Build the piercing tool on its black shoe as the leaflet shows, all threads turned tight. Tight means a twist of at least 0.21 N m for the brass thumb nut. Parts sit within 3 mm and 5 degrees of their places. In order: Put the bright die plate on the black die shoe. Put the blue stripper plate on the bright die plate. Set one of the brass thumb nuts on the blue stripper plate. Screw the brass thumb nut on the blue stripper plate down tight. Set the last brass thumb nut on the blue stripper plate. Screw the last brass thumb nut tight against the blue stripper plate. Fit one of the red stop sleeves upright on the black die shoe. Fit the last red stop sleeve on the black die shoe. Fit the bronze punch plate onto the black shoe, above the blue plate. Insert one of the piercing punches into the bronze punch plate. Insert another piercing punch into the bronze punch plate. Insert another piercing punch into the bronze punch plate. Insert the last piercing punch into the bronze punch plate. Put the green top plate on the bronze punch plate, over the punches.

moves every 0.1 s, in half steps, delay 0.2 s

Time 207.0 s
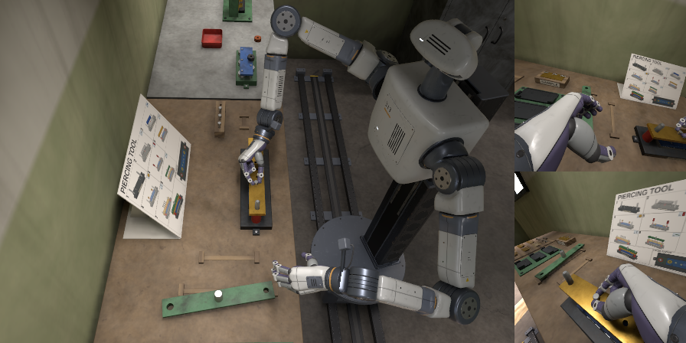C552 R508776460526568431407498463001t516536624i516560626m506545562r490542556l478542551e527677545 L532754375472565571593500536070t515496624i521410625m504410626r487411622l472408608e642761351

Rt500505498i501494498
Rt499500500i500499500
Rt500498500i500502500
Rt500496500i500504500
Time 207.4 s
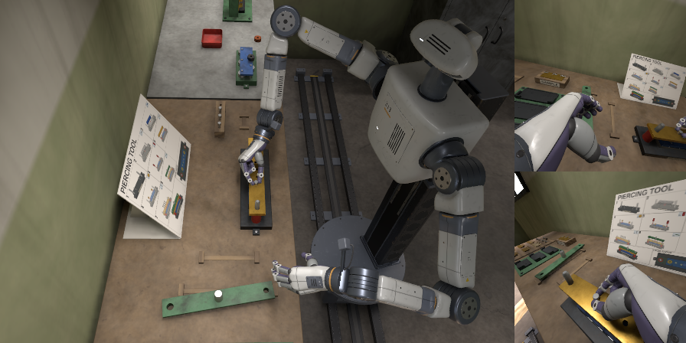C552 R508776460526568431407498463002t516536624i516560626m506545562r490542556l478542551e527678545 L532754375472565571593500536070t515496624i521410625m504410626r487411622l472408608e642761351

Rt499490500i499508500m500500502r500499502l500499501
Rt498489500i499509500m500497504r500497503l501497503
Rt498490500i499509500m500500506r500499506l500499504
Rt497493500m500498506l500499503
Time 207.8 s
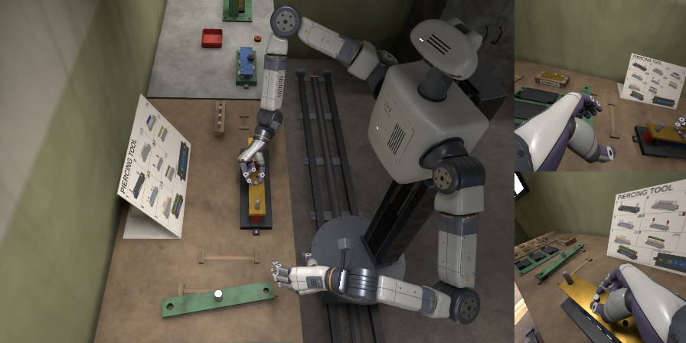C552 R508776460526568431407498463012t517528624i515566625m506544564r490541558l478541552e527678545 L532754375472565571593500536070t515496624i521410625m504410626r487411622l472408608e642761351

R500500502m500500506r500500503l501499506
R499494504t498499500i500499500m500500506r500500505e504502511
R498480508t499505499i500496499r500500503e513498535
R496458511t501511498i501491498m500501499r500501500l500501499e523494556
